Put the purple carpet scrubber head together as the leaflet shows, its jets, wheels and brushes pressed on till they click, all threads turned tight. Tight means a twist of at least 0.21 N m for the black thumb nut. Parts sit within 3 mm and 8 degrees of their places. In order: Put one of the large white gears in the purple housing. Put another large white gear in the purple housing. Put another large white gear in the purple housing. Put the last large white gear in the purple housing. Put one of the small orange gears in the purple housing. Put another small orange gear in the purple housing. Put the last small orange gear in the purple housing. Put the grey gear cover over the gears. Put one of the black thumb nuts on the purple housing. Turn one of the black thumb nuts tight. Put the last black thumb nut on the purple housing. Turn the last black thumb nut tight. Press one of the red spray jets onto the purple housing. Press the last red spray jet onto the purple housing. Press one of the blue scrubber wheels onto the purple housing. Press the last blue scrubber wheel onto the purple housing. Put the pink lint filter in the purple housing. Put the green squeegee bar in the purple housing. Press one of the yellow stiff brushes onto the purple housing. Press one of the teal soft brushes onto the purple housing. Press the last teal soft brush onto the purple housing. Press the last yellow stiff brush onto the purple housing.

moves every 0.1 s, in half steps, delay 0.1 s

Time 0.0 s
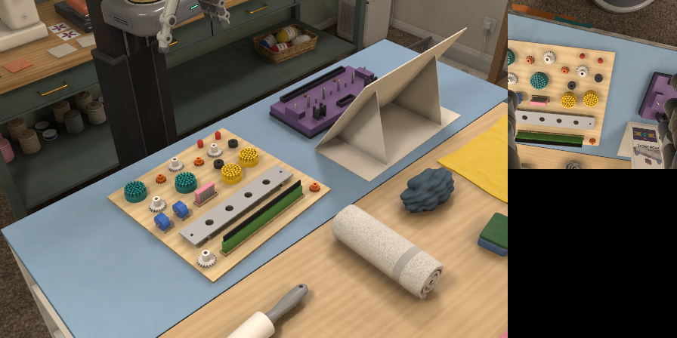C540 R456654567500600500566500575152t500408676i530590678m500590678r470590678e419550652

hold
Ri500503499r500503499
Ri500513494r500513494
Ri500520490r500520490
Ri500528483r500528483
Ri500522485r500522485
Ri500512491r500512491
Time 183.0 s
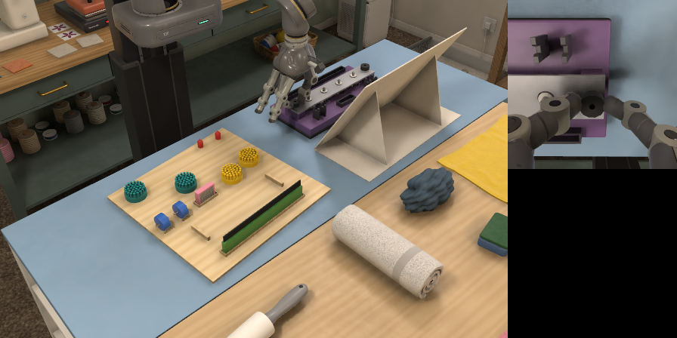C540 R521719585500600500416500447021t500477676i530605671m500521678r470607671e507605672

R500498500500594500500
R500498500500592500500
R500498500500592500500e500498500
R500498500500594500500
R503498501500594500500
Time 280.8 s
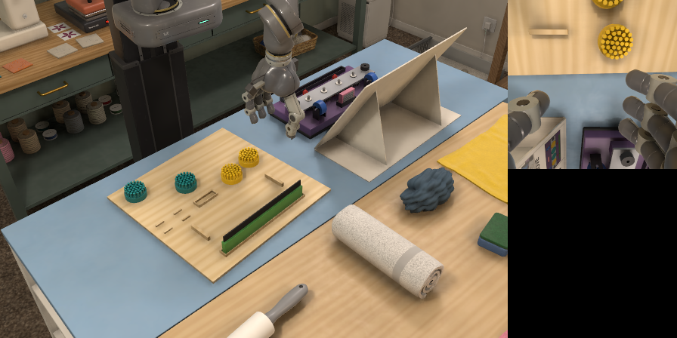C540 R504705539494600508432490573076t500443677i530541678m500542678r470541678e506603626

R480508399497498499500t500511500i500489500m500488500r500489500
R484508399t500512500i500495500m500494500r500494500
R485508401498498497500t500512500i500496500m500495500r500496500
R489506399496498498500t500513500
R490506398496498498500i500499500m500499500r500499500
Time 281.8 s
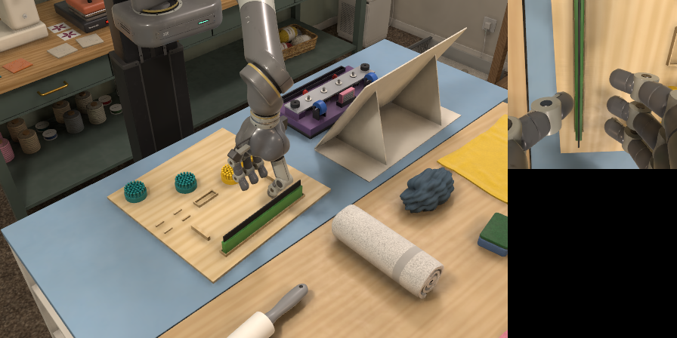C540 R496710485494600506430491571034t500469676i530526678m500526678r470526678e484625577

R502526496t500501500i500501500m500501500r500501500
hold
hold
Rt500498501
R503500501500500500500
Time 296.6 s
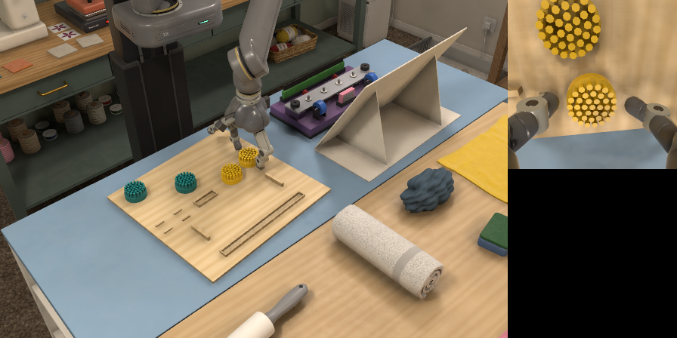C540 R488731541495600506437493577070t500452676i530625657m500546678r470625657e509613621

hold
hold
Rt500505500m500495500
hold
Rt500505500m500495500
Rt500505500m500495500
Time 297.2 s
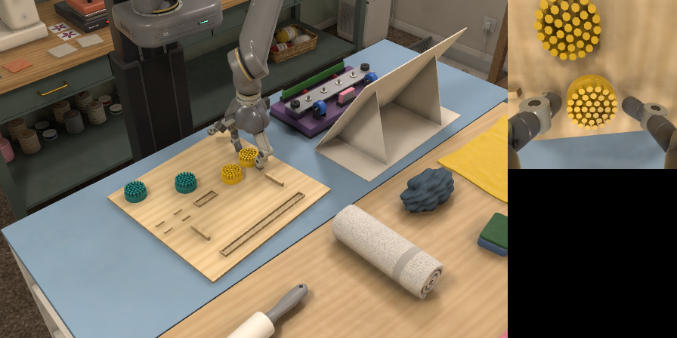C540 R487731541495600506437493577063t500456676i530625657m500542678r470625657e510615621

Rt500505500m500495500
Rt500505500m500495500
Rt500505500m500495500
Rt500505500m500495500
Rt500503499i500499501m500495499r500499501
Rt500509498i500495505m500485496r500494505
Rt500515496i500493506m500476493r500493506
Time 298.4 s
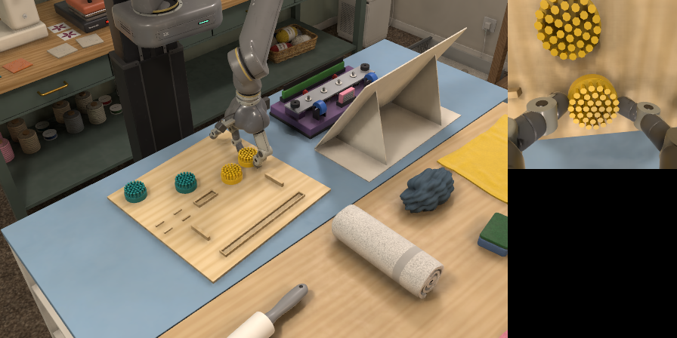C540 R487731541495600506437493577048t500463675i530614666m500535678r470613666e509614621

Ri500492505r500492505
R498492501i500493504r500492505
R498476501i500493504r500492505
R501452502497502499500r500492504
R505432504500504500500
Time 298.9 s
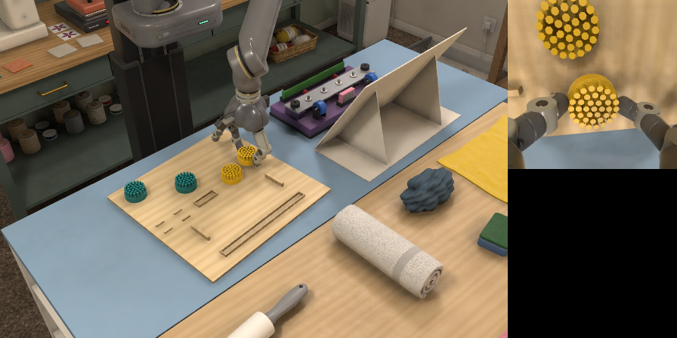C540 R487729541496600506437493577048t500463675i530603673m500535678r470601673e509613622

R519428519500504500500i500497501
R541438540500506500500r500498501
R561454561501508502500i500497501e501470573
R570470572501508502500i500496501e504480578
R573480572503510501500e500482575
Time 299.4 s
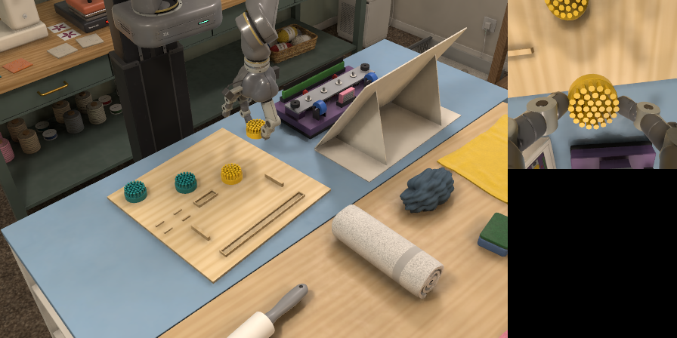C540 R496712549496600505441494581048t500463675i530598675m500535678r470595676e507601635

R573482572503510501500e496484569
R573484572502510499500e493486568
R572484573500510500500
R572484573501510502500
R573484572503510501500
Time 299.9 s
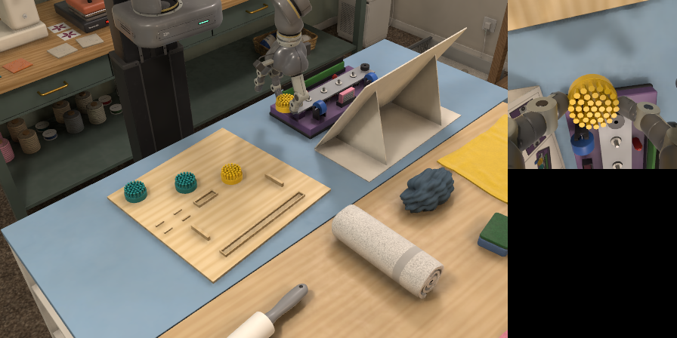C540 R516707570496600505450493586048t500463675i530594676m500535678r470595676e505597656

R573484572502510499500
R574484574502510499500
R574484574502510499500e490498544
R573484572502510499500e491502543
R572484573502510499500
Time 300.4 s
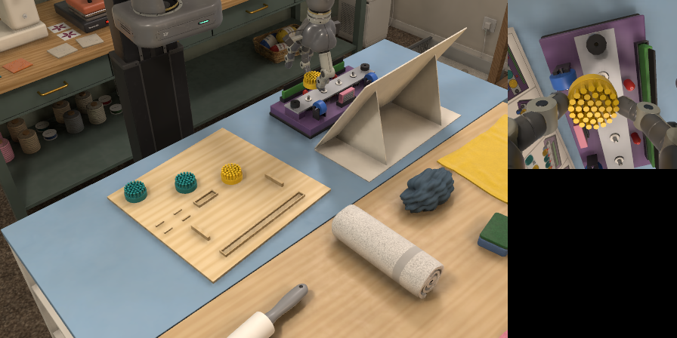C540 R536702591497600506459493591048t500463675i530594676m500535678r470595676e502595670

R573484575502510499500
R573484572502510499500
R573486572500510500500
R573494572500508500500
R570506572502508499500
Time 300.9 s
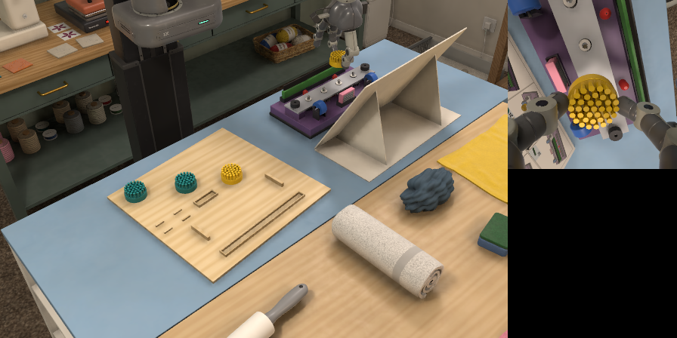C540 R554698610497600507467493594048t500463675i530594676m500535678r470595676e499595679

R557528557502506499500e513530513
R531552530502504499500e518538510
R511558510502504499500e518534503
R502548499
R497532499
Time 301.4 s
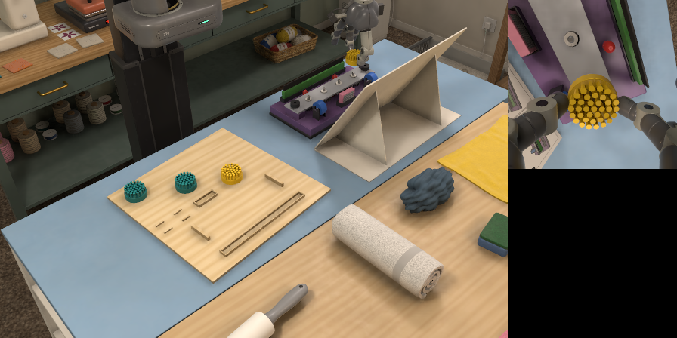C540 R568706625497600508473492596048t500463675i530594676m500535678r470595676e502603682

hold
hold
R499498498
hold
R499504498
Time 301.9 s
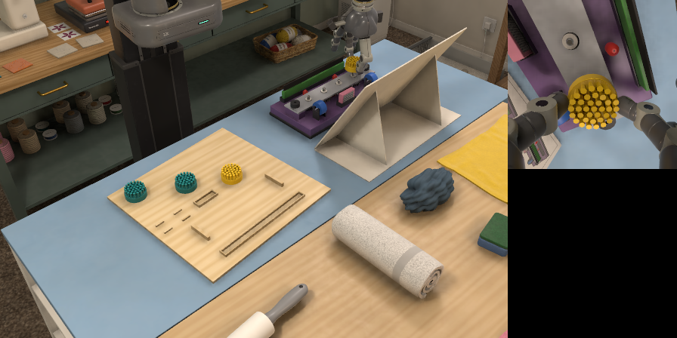C540 R568711624498600508474492596048t500463675i530594676m500535678r470595676e503605682

R499510498
R497516499
R499516498
R499514498
R500514500
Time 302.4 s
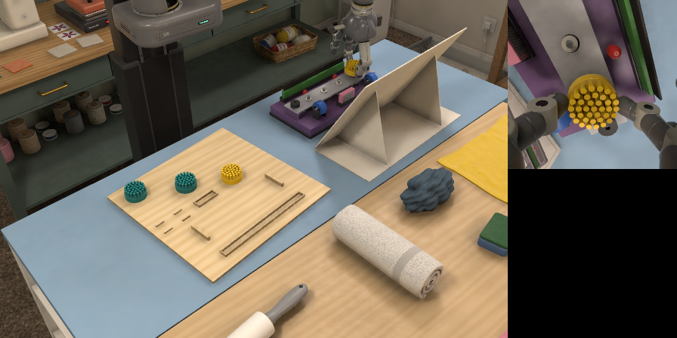C540 R568714624498600508474492596048t500463675i530594676m500535678r470595676e504607682

R498514501502500499500
hold
hold
R498504501
R498496501
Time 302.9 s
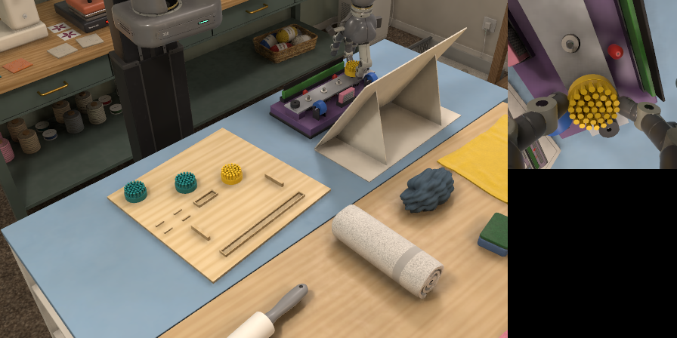C540 R568715624498600509474491596048t500463675i530594676m500535677r470595676e504607681

R500490500
R500484500
R500486500
hold
hold
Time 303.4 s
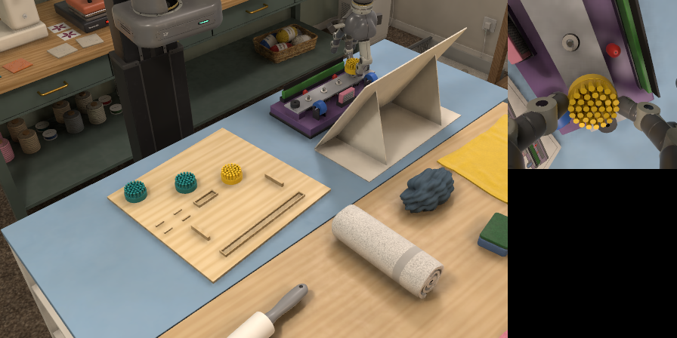C540 R568713624498600509474491596048t500463675i530594676m500534677r470595676e504605681

hold
R497502499
R496506500498500501500
R498510501
R498514501
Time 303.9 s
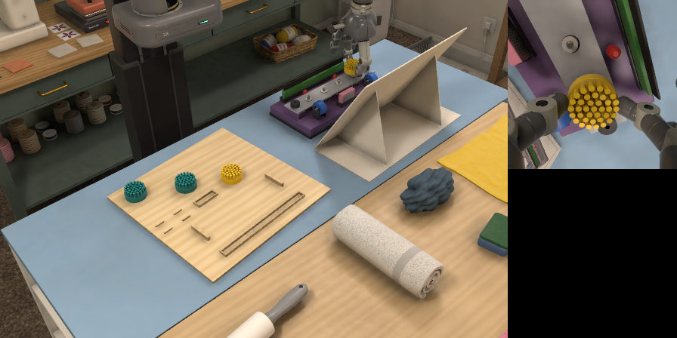C540 R568713624498600508474492596048t500463675i530594676m500534677r470595676e504606682

R500516500
R500514500
R500514500
hold
hold
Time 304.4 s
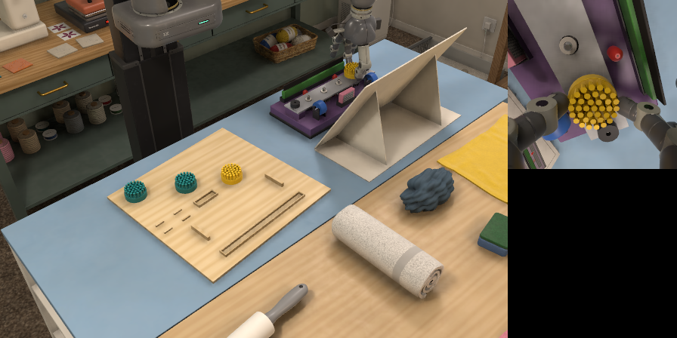C540 R568717624498600508474492596048t500463675i530594676m500535677r470595676e505607682

hold
R499506498t500520494i500501500m500470490
R499516498t500527492m500460485
R498520497t500527491m500458484
R496524498m500458483
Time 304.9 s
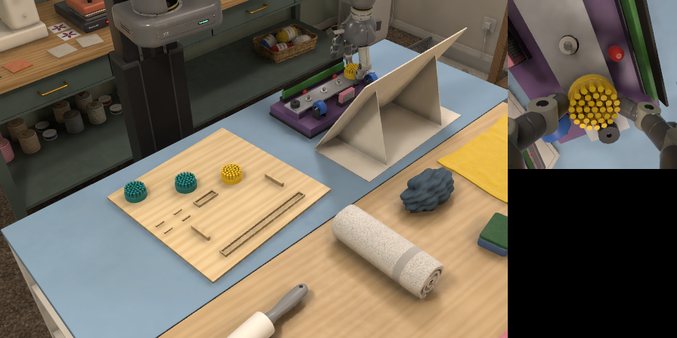C540 R568718624498600508474492596047t500464675i530595676m500535677r470595676e505608682

R497524499t500527491
R497520499
R497512499
R497504499
R497496499
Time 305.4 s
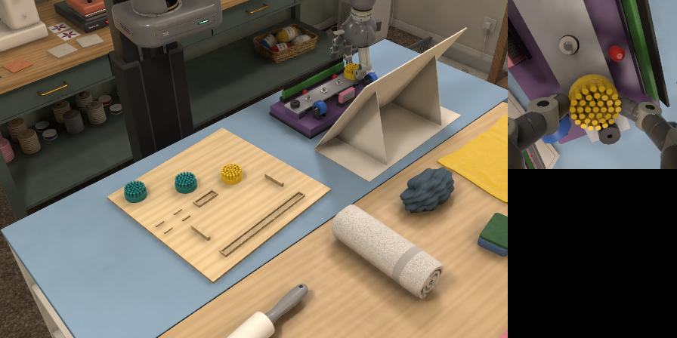C540 R568718624498600508474491596047t500465675i530595676m500535677r470595676e505608681

R497490499
R496488498
R496490498499500498500
hold
hold
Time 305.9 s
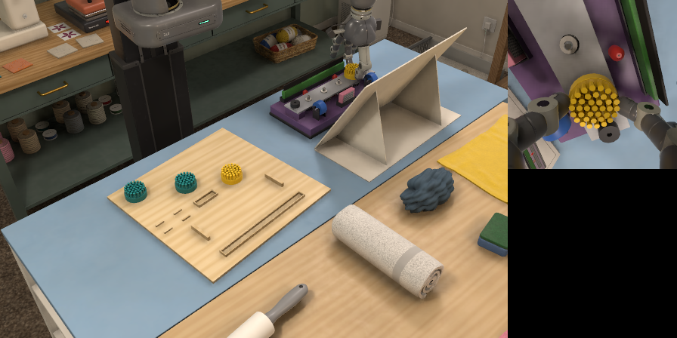C540 R568717624498600508474492596046t500465675i530595676m500535678r470595676e504607682

Rt500513497m500478494
Rt500499500m500499500
Rt500498500m500501500
Rt500497500m500502499
Rt500496500m500502499
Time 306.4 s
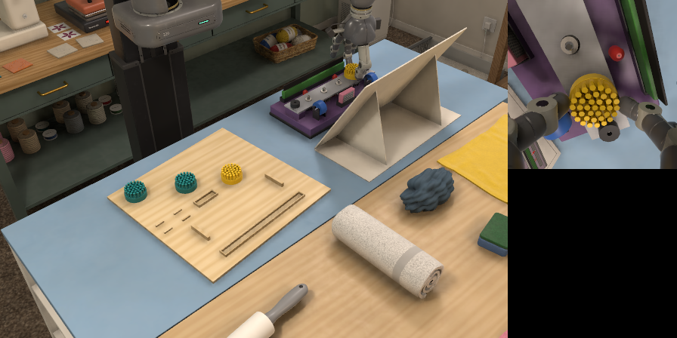C540 R568716624498600507474493596050t500464675i530595676m500538679r470595676e504607682

Rt500494500i500508496m500504499r500508496
Rt500494501i500516491m500504500r500517491
Ri500517490m500502500r500517490
Ri500516490r500516489
Ri500512491r500513490
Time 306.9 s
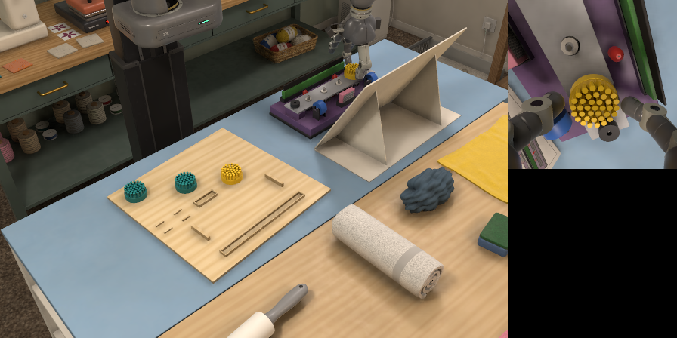C540 R568716624498600508474492596061t500458676i530611667m500541678r470611668e504607682

R500490500t500499500i500510492r500511491e499502506
R500474500i500508494r500507494
R493458497t500495500m500504500r500504497
R483446487
R462454469
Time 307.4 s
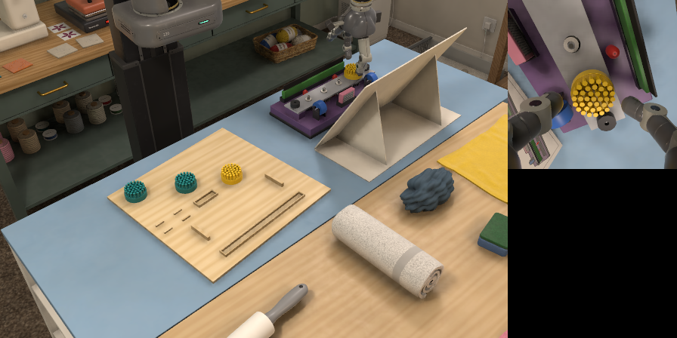C540 R567709623499600508474492596065t500455676i530625657m500543678r470625657e503604682

R439472448
R425492433
R422502431501498502500e500488481
R422504431e504494481
R420506432498498501500
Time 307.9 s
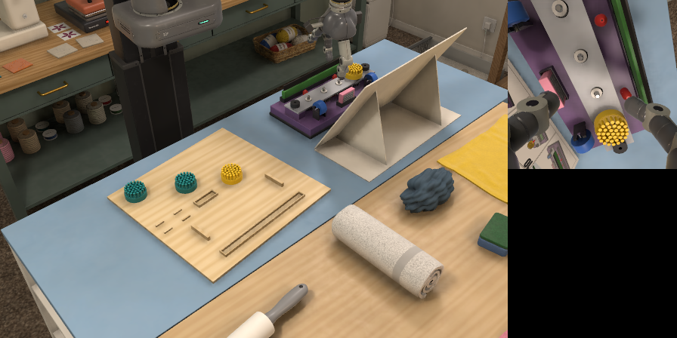C540 R549705608498600508473491596069t500453676i530625657m500545678r470624657e500597679

R420506432
R423506433
R423506433
R423506433e511504460
R421504434498498501500e512506459
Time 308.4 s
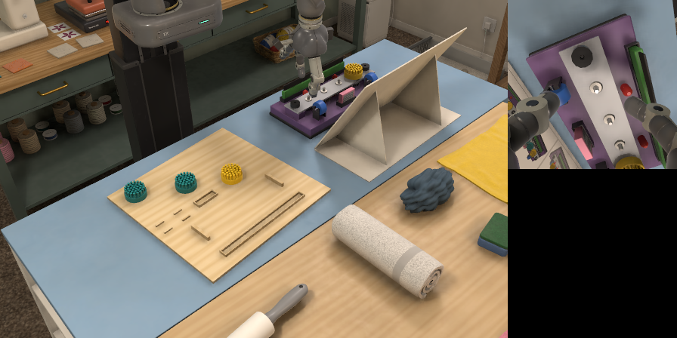C540 R527706588498600508472492596069t500453676i530625657m500545678r470624657e502595669

R420506432e511504453
R422506431e511506446
R422506431498498501500e509508443
R421506434e507508439
R421506434e506510435
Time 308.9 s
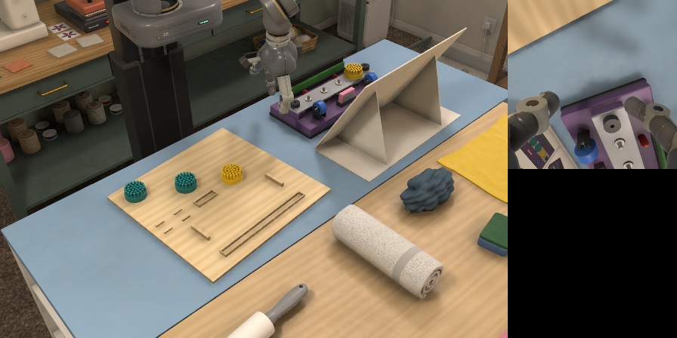C540 R506708569498600507470492595069t500453676i530625657m500545678r470624657e505596655

R422506431e504512431
R423506433498498501500e502512431
R421504434e499514427
R421504434e495514423
R422506431e489516422
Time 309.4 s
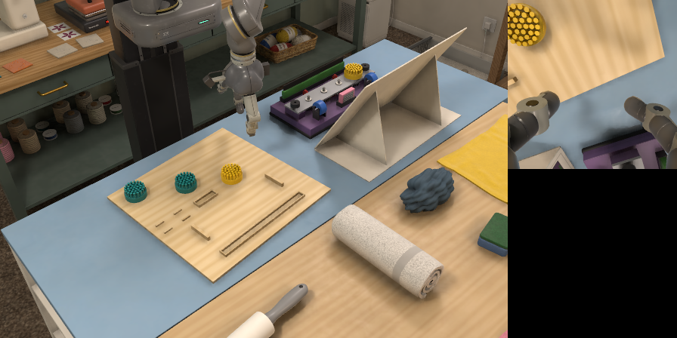C540 R484710550498600507469492595069t500453676i530625657m500545678r470624657e506599635

R422506431e485518420
R421506434498498501500e482518422
R423506433e477518422
R423506433e472520421
R421508434e467522421
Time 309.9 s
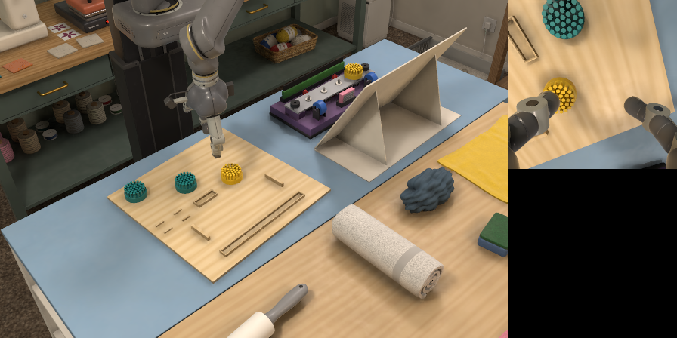C540 R463711531497600507468492594069t500453676i530625657m500545678r470624657e501604612

R429512438e467524429
R441518450497500499500e470524441
R461526468
R484532486
R498526497
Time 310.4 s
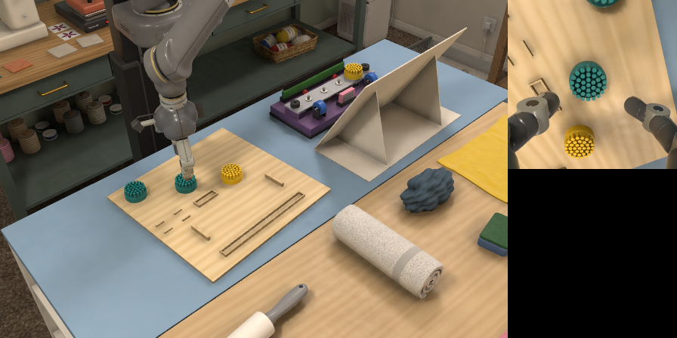C540 R447717517498600507468493594069t500453676i530625657m500545678r470624657e493610593

R501512502
hold
hold
hold
R502520499
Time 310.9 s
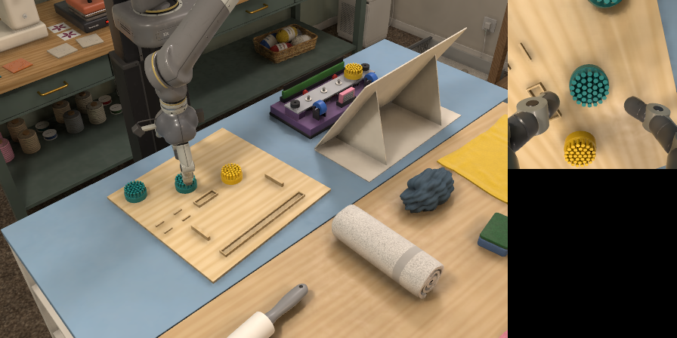C540 R447719517498600506468493594069t500453676i530625657m500545678r470624657e493612593

R500538500
R500544500
R500538500
R500530500
R500520500
